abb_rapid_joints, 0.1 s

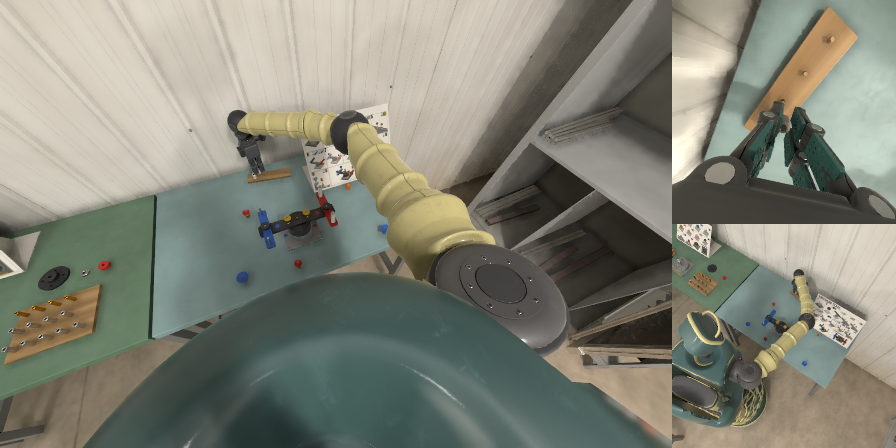R joints 79 21 85 53 87 77 -58, 975 -162 73, 1 -1 -100, -100 -1 -1, 13. Torso joints 828. Base. Head -33 57. Camera 110 -38 803, 46 -30 -84, -54 -84 0
MoveAbsJ [78.9,21.4,85.2,52.6,86.5,76.6,-58.5], vmax, fine, tool0;
g_MoveTo 12.9;
Set_torso [828.0];
Set_base [0.0,0.0,0.0];
Set_head [-32.8,56.6];

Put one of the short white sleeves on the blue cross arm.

MoveAbsJ [81.2,26.4,85.0,65.4,86.2,78.7,-54.0], vmax, fine, tool0;
g_MoveTo 0.1;
Set_base [0.1,0.0,0.0];
